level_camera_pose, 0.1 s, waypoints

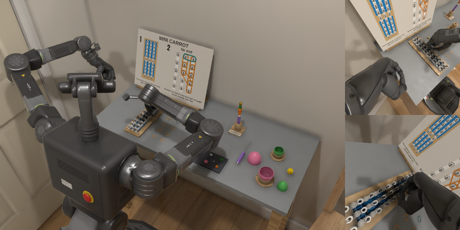R -160 1093 1182, -1 100 -2, 3 2 100, 0, tips 18 39 107, 19 52 109, 6 43 74, -10 40 66, -21 39 60. L -370 998 1286, 2 79 -62, -71 -42 -56, 0, tips 17 -40 106, 20 -51 107, 6 -44 68, -10 -42 60, -22 -40 55. Base. Camera 1132, -4 69 73, 100 5 0
R460773546499600498503502600000t500500500i500500500m500500500r500500500l500500500 L408750572502579438429458444000t500500500i500500500m500500500r500500500l500500500 B500500500

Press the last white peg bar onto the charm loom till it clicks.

R460774546t500502498i501498499m500500497r500500498l501500498 L408750572502579439428459444000t500499499i500502499l501500499 B500501500
